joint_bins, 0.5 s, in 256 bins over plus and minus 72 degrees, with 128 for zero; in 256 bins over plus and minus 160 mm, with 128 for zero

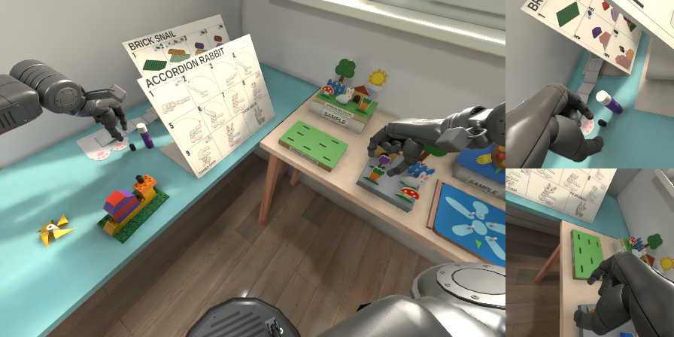R joints 44 138 -52 135 112 -25 6, 300 -440 933, 0 0 -100, 100 0 0, 28, tips 15 17 124, 15 76 125, 6 44 74, -10 40 66, -21 39 60. L joints 104 26 -103 69 78 -50 35, 686 121 860, -1 0 -100, -96 26 0, 16, tips 15 -25 125, 16 -69 125, 6 -43 74, -10 -41 65, -21 -39 59. Torso joints 195. Base. Camera 139 -33 1272, 56 -28 -78, -38 -92 6

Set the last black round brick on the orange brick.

128 128 128 128 128 128 128 75 128 128 128 128 128 128 128 128 128 128 128 128 128 128 128 113 114 136 91 140 135 95 43 128 128 128 128 128 128 128 128 128 128 129 129 128 128 128 128 128 128 128
